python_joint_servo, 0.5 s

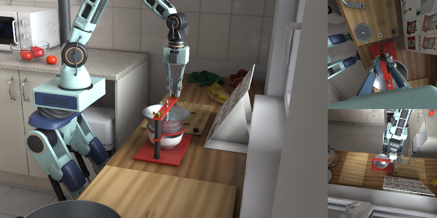R joints -29 20 -37 108 15 56 -105, 475 -11 202, 0 0 -100, 100 2 0, 17. Torso joints 345. Base. Camera 793 -1444 663, -23 91 -34, 97 26 3
arm.servo_j([-0.506, 0.354, -0.641, 1.882, 0.254, 0.986, -1.839])
arm.gripper.move(0.017)
torso.move(0.345)
base.move(0.000, 0.000, 0.000)

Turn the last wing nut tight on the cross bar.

arm.servo_j([-0.684, 0.420, -0.872, 1.880, 0.370, 1.019, -0.819])
arm.gripper.move(0.010)
